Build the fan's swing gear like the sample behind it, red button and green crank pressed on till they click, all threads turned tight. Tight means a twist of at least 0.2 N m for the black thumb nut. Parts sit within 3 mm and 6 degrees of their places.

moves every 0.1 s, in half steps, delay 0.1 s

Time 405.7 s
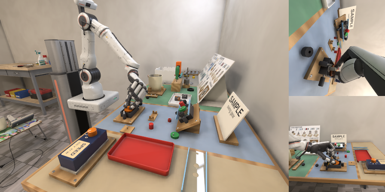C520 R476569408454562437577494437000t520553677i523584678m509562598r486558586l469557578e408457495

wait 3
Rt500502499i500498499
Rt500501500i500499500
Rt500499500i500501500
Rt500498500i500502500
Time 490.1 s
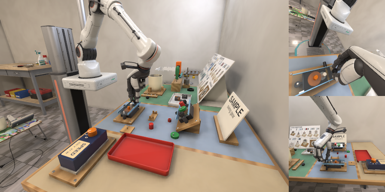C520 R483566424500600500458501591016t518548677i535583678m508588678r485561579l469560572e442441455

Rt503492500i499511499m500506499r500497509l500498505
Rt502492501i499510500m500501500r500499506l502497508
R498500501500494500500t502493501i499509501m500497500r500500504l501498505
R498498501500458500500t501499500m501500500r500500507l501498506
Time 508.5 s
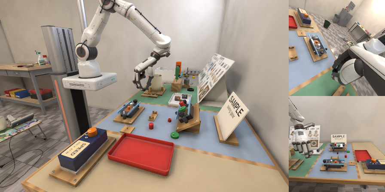C520 R496558452502600501403502475015t522548676i534583678m509586678r486561580l469559573e447432486

R466496426498448501500
R465498424496448502500
R464498422496448502500
R465498424496448500500
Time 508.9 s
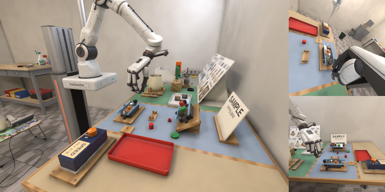C520 R489557436501600501420501440015t522548676i534583678m509586678r486561580l469560573e439426486

R465500424497448499500
R465500424498448501500
R467498423496448502500
R467498425496448500500
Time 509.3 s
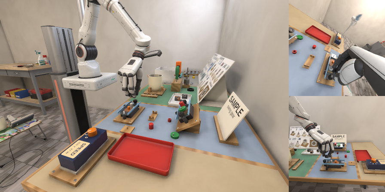C520 R482557419500600502449501414015t522548676i534583678m509586678r486561580l469560573e428422484

R466500426497448499500
R466500426497448499500
R467500427497450499500
R468502431497454499500
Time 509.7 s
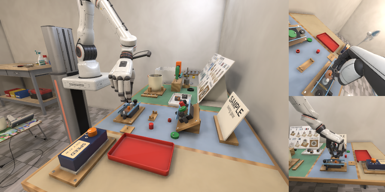C520 R475557403500600501486501401015t522548676i534583678m509586678r486561580l469559573e419419482

R475508450497464499500
R486516476496482497500
R495516494497494499500
R497512499
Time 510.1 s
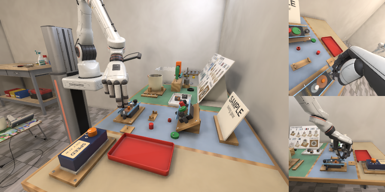C520 R471559394500600501507501400015t521548676i534582678m509586678r486561580l469560573e415419478

hold
R498502501
R500500500
hold
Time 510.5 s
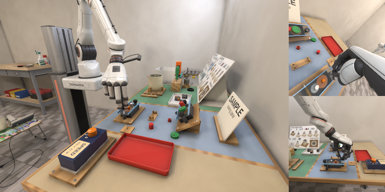C520 R471561394500600500507500400015t521548676i534582678m509586678r486561580l469560573e416419477

hold
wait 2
R500506500
R500514500
R500518500
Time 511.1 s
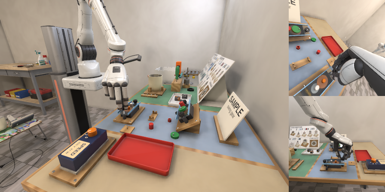C520 R471562394500600500507500400015t521548676i534583678m509586678r486561580l469560573e417419476

R501516502
R499512503
R499514503
R498510501
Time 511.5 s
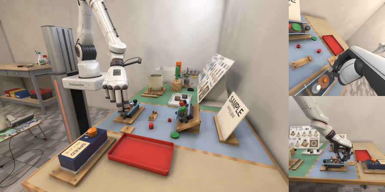C520 R471565394500600500507500400015t521548676i534583678m509586678r486561580l469560573e419421475

hold
R497498499
hold
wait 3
R498498496497544499500t501512497i499496499m500496499
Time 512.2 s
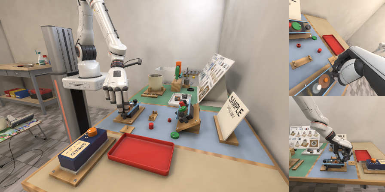C520 R471566394500600500507500400015t522547677i534582678m509585677r486561580l469560573e419421474

R498498496497586499500t501515495i499494498m499495498
R499498498500604500500t501517495
R500498500501606502500t502518495
R500498500501606502500
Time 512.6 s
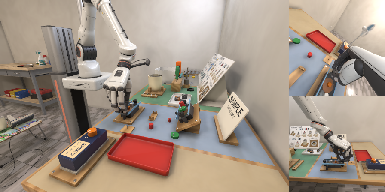C520 R471566394501600499458499409014t521546677i533580677m508583677r486561580l469560573e428425472

R499498498503604501500
R499498498502604499500t502516495
R499498498502606499500
R497498499502606499500
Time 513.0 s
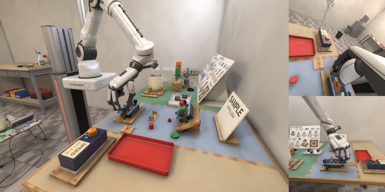C520 R471566393501600498406500466013t521548676i534581678m508584677r486561580l469560573e440436462

R497498499502606499500
R497498499502606499500
R497500499503604496500t505514496i499494498m500494498
R497498499502604495500
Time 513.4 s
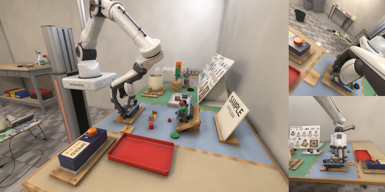C520 R471566393499600498409500542013t520549676i534582678m508585677r486561580l469560573e444448449

R497498499501606497500t503511497i499495498m500495498
R498498501501606497500t500504499i499498499m500498499
R498498501500590496500t499499500i500501500m500501500
R500496500500518496500t499499500i500501500m500502500
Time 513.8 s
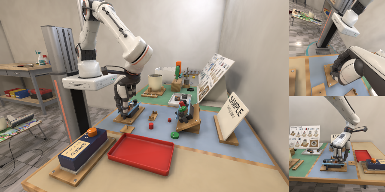C520 R471566393498600499466501594014t521549676i534582678m508585677r486561580l469560573e437452439

R502494499500440496500t500498500i500502500m500502500
R503494501501402497500t500497500i500502500m500502500
R501494502500394500500t500496500i499503500m500503500
R501496502499394503500m500503500
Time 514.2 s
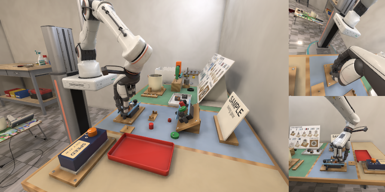C520 R471566393501600499445501583019t520547676i534586678m508588677r486561580l469560573e439452441

R502498504499396503500m500501500
R503498505499394503500m500499500
R500498504499396503500i500502500r500499502l500499502
R500498504499394503500
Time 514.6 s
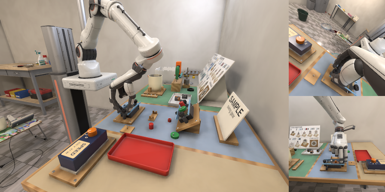C520 R471566393501600500402501520024t520543676i533587678m508590677r486561580l469560573e443444453

R498498505498394501500r500499502
R498498505498396501500r500499502l501499501
R498498505498396501500t500501501i500497500m501499501r500497512l502497510
R499498503498396501500t501504501i500495500m501496501
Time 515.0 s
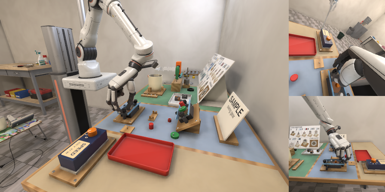C520 R471566393501600500417501444024t520544676i534589678m508589677r486559582l468558574e437432465

R497500504498396501500t501505500i500495500
R495500504500400500500t500501500i500495500m500494500
R495500504499410498500i500495500m500494499l500500501
R495500504499470498500t499500499i500495500m500494499
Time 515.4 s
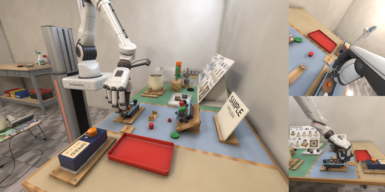C520 R471566393500600500480500402018t522545677i534584678m509585678r486557594l470555584e424423473

R497500504499546498500i500494500m500500499
R501498502499592498500t500508498i499497499m500498499r500500499
R501500502500604500500t501514497i499497498m500494497r500501496l500501497
R499500503501606502500t502518495i499496497m499490496r500500496l501501496
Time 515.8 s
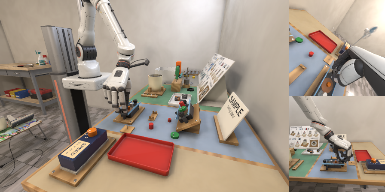C520 R471566393501600499464499407016t521544677i534579679m509584678r486557594l470555585e427424472

R501500502501604502500t503517496i499494498r500500496
R501500502502604499500r500500496l501501496
R500500500502606499500t503515496i498494498r500500496
R499500498502604499500i498493497r500501496l501501497
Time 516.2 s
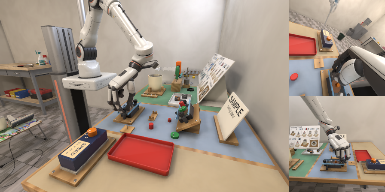C520 R471566393500600498408500460013t521547676i534580678m508583678r486557589l470557580e439435463

R501500497502604499500r500501496l500501497
R501500497501606497500
R499500498501606497500t504513496m500489495r499501496l500501497
R499500498501604497500
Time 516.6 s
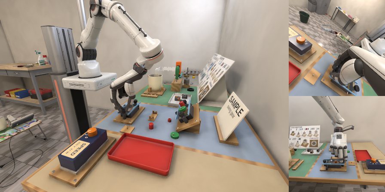C520 R471566393499600498407500537013t521548676i534581678m508584678r486558584l470558576e444447450

R499498498500604496500t502512497m500490496l500501498
R499498498500604496500t501505499i499496499m500496499r501500500l500499500
R498498496500604496500t499500500i499500500m499500500r501500502l500499502
R498498496500574496500t499499500i500501500m500501500
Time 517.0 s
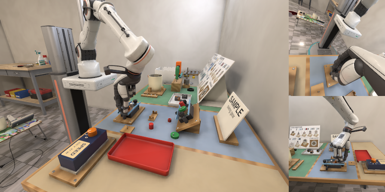C520 R471566393499600499460501592014t522547676i534581678m509584678r486558581l469559574e438452440

R499498498500532496500t500498500i500501500m500502500
R502498499500506496500t500497500i500502500m500501500
Rt500496500i500503500m500503500
Ri499507499m500505499r499499503l501499503
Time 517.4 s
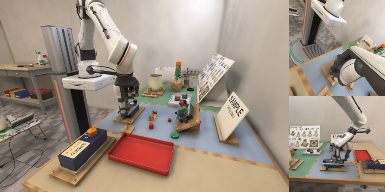C520 R471566393499600499493501600019t522546677i534584679m509587679r487558584l469558576e433451438

Ri499507499m500504499r499497504l501498504
R498498501m500502499r500497505l501498504
R498496501500470500500i500501500r500500503l501498504
R499494503500426500500i500499500m500499500r500500503
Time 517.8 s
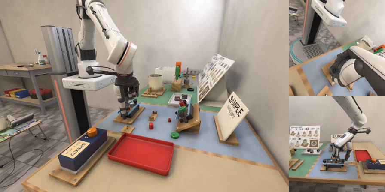C520 R471566393500600499492501600027t521543676i533592678m508591678r486556588l470556580e433451438

R502496504498402501500i501499501r500500503l500500503
R502498504499396503500i501499501r500500503
R499498503499394503500l500500502
R499500503499394503500r499501502l500500501
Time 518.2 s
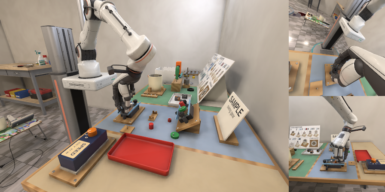C520 R471565393501600499434501575026t521543676i534590678m508590678r486556592l470555583e440451443

R500498504499396503500
R500498504499394503500
R499498503496396502500r500501501
R498498505496396502500
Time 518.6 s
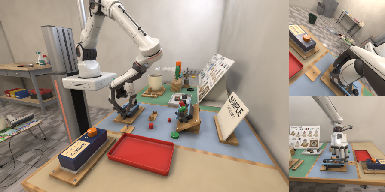C520 R471566393501600500400501505026t522542676i534590678m508590678r486556593l470555584e443442455

R498498505499396503500
R498498505499396503500t499500500i500498500m500499500
R497500504498396501500t499504500i500494500m500495500
R497500504497396499500i500494500
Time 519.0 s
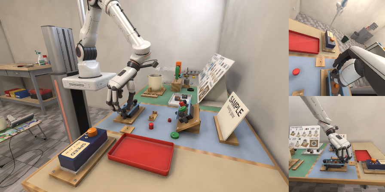C520 R471566393500600500425500434026t522543676i534589678m508590678r486557594l470555584e435430467

R497500504497398499500t500504500i500494500m500495500
R495500504498402501500t500499500i500493500m500495500
R495502507500448500500i500494500m500495500
R495502504499528498500i500493500m500495500
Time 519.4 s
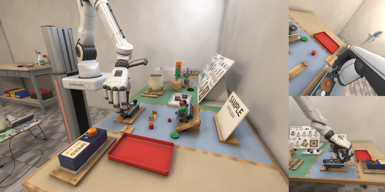C520 R471566393500600499492499400018t523544677i534582679m508584678r486557594l470555584e422422473

R501500502499582498500t499505499i499496498m500499499
R501502502500602500500t501512497i498495497m500498498r500500497l501501498
R500502504502604499500t501516496i498494497m500494496r500500496l501501496
R500500504502604499500t502516496m500492497r500500496
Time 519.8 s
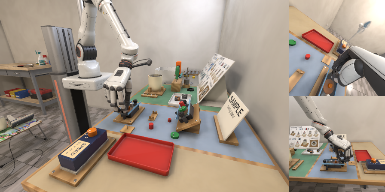C520 R471566393501600499451499413015t521544677i534578678m509583678r486557594l470555584e429426471

R501500502503604501500m500492496r500500496l501501496
R500500500503606501500i498492497m500491496r500500496l501501497
R500500500503606501500r500501496l501501497
R500500500502606499500r500501496l500501497
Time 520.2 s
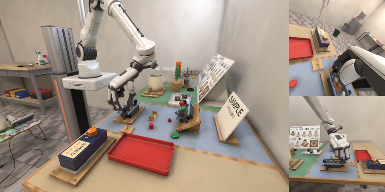C520 R471566393501600499404500473013t520547676i534579678m509584678r486557588l470557579e441437461

R502500499502604499500
R502500499501604497500t504512497m499490496r500501496l500501497
R502500499501604497500
R502500499501604497500r500501496l500501497
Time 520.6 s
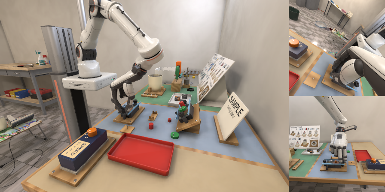C520 R471566393499600499413500549013t520547676i534579678m509584678r486558584l470558576e443449448

R501500497501604497500t502507498i499495498m500494497r500500499l500500499
R499500498500604496500t499500500i500499500m500499500r500500502l500500501
R499498498500566496500t499499500i499500500m500501500
R501496497500484496500t499498500i499501500m500502500r500500502
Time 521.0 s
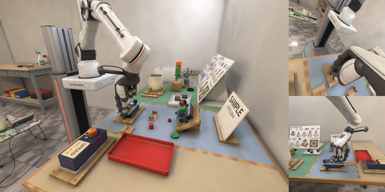C520 R470566393499600499473501596014t521547676i535580678m509585678r486558582l469559574e436452439

R502496499500420496500t500497500i499502500
R503498501499398498500t500497500i500501499m500502499
R503498501498394501500t500496500i499507498m500504499r500499503l500499502
R501498502499394503500t501498500i499508498r499501505l500500504
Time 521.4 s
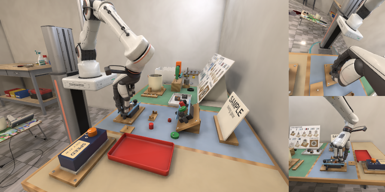C520 R471566393502600500439501579020t520545676i535585679m509588678r486558584l469559575e440451442

R502498504499394503500t500497501r499500505l501498507
R499498503499394503500i500502500m500500501r499501505
R499496503497394504500t501500500i500499501m500499500r500500503l500499503
R497496504496396502500i500498501r500500503l500499502
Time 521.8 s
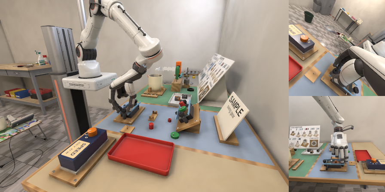C520 R471566393501600500401501512030t521541677i534592677m509591678r486558589l470557581e443443454

R496498506498394501500t499504499
R495498507499394503500t496507499r500499502
R493498508499396503500t492505499i500495500m500495500r500499502l501499501
R489500510499396503500t489504499i500494500
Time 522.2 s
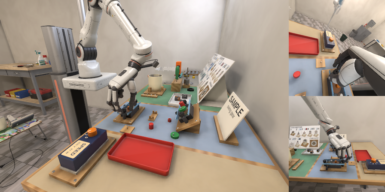C520 R472565392501600499422501438031t533537678i534590678m509590678r486558592l469556583e436431466

R486502512499396503500i500494500m500495500
R490502512500400500500i500494500m500495500
R499502507500414500500i500494500m500495500
R498502505500452500500i500494500m500495500
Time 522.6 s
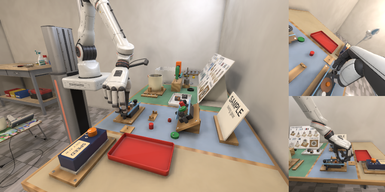C520 R471566393500600499486499401021t522542677i534584678m509584678r486557594l470555584e423422473

Rt500502500i500498500m500499500
R498502505t500506499i499496498m500498499r500500499l500501499
R499502507500498500500t500511497i498494497m499496497r500500496l501501497
Rt501515496i498491497m499493497l501501496
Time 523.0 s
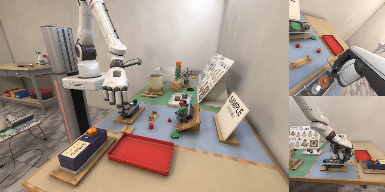C520 R471566393500600499507499400018t522543677i534582679m509582678r486557594l470555584e419421474

Ri498491497r500500496l501501496
R499500503500512500500t501512497i498490497m500493497r500500496l501501496
R500500500499550498500r500500496
R500500500499584498500r500501496l500501497
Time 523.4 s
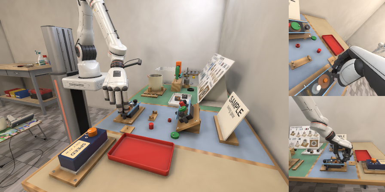C520 R471566394500600499504499400015t521545676i534581679m509582678r486557589l470557579e420421474

R501500502502600499500i498492497r500501496l500501497
R501500502503604501500
R504500503503606501500t504513496i499493497r500501496l500501497
R504500503501604502500
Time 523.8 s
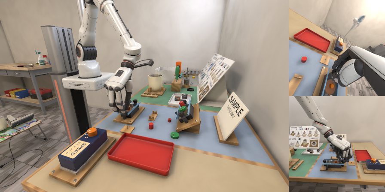C520 R471566393501600499439500421015t520544676i533580678m509582678r486558584l470558575e432427470

R503500501500604500500
R504500498502604499500t504512497r499502498l500501498
R503498496502604499500
R503498496501604497500
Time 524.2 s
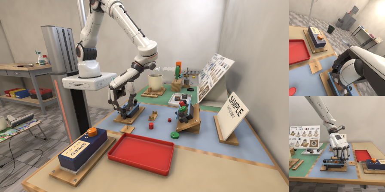C520 R471566394500600498401500487015t520545676i534581678m509583678r486559581l469559573e442439459

R503500496501606497500
R501500497501606497500
R500500496501604497500t505510498m499490496r500501499
R500498496500604496500t503507498i498493498m499493497
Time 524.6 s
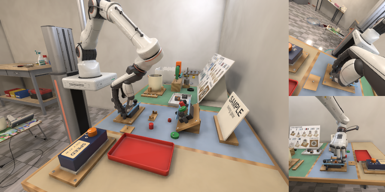C520 R471566394499600499420500561015t521546676i535581678m509583678r486560580l469560572e443450446

R499498494500606496500t500502499i499498499m500498499r500501500
R497498495500586496500t499499500i500500499m501501500r500499500
R498496496500510496500t499498500i500501500m501502500
R499494498501434497500t499497500i500502500m500501500
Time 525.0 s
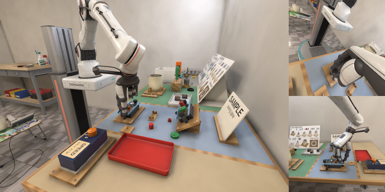C520 R471566393499600499481500598016t521546675i535583678m509585678r486561580l469560572e435452438

R502496499500400500500t500497500i500502500m500501499
R502498499498394501500i500502499m500502499
R501498502498394501500t500500501
R499496503498394501500t499501500m500501500
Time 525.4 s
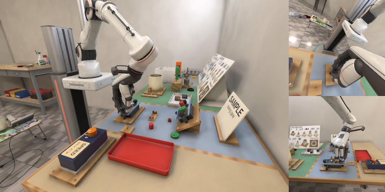C520 R471566393501600500428501570022t521543675i535586678m509588678r486560580l469560572e441451444

R498496501499394503500t499502500
R499496503497396504500r500500501l500500501
R499498503496396502500t501500500i499504500m500502500r500500505l499499504
R500498504498394501500
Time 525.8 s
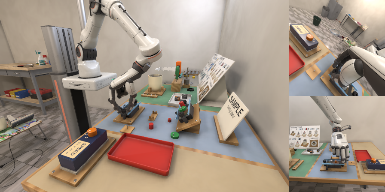C520 R471566393501600500400501498022t520544676i535587678m509589678r486560580l469560572e442441456

R498498505499394503500t501499501m500501500r500500504l500500503
R497498504498396501500t501500501i500497500m500496500r500498510l502497510
R498498501498396501500t500503501m500495500
R496498502497396499500t500504500i500496500m500495500
